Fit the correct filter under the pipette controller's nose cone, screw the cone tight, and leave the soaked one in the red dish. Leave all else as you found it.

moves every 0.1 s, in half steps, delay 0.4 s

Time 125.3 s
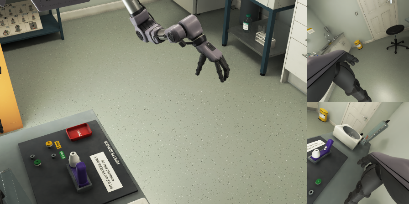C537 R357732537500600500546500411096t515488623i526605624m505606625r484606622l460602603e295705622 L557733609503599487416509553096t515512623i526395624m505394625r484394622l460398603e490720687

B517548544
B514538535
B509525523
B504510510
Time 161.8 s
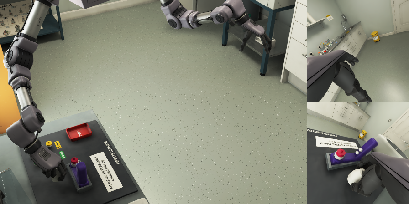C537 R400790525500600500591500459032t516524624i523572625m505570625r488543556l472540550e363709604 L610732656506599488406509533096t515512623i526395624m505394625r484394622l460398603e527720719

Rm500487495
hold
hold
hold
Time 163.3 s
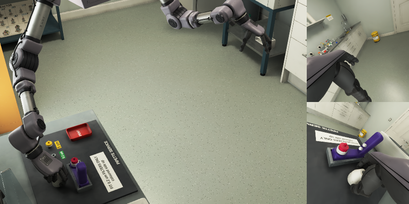C537 R400795525500600500591500459037t515521624i523574625m505572625r488543555l472540550e367710603 L610732656506599488406509533096t515512623i526395624m505394625r484394622l460398603e527720719

R505454514503536486500i500504500r500500505l500500504
R507474521503550480500i500501500l500500503
R507490521502554479500i500499500
R508496523503558477500
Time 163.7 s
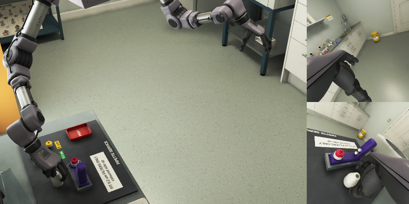C537 R400786524500600500591500458057t515511624i524584625m505583625r489540561l473538555e359707605 L610732656506599488406509533096t515512623i526395624m505394625r484394622l460398603e527720719

R509498521503560477500
R509498521503558477500
R511498523502558476500
R509498524502560476500
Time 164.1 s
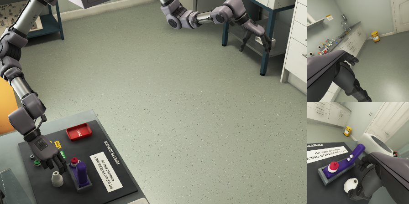C537 R402779528512599500572491431066t515506624i524588625m505587625r489540566l473538559e348704613 L610732656506599488406509533096t515512623i526395624m505394625r484394622l460398603e527720719

R509500524502558479500
R511500523502560479500
R509500521503560477500
R509498521503560477500
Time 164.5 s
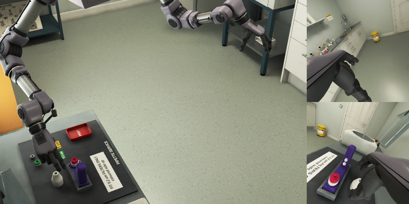C537 R404778532527596493533484407066t515506624i524587625m505587625r489540566l473538559e346709626 L610732656506599488406509533096t515512623i526395624m505394625r484394622l460398603e527720719

R509498521502558479500
R511498523502558479500
R512498524503558477500
R511498523503556477500
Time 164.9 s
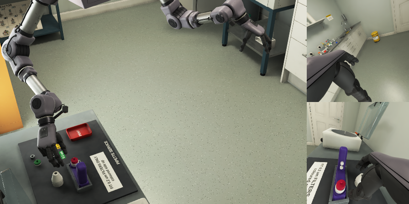C537 R407777537537591481488485402066t515506624i524587625m505587625r489540566l473538559e350716637 L610732656506599488406509533096t515512623i526395624m505394625r484394622l460398603e527720719

R512498521503554480500
R511498520502550482500
R511500517502544484500
R507500513502536487500
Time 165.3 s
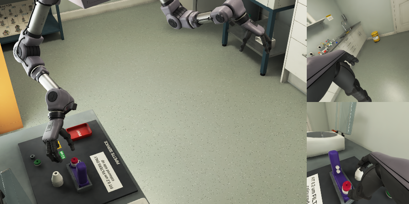C537 R409777542540585466446492416066t515506624i524587625m505587625r489540566l473538559e359722646 L610732656506599488406509533096t515512623i526395624m505394625r484394622l460398603e527720719

R507500510503528489500
R504498507502520493500
R503498506501514496500
hold
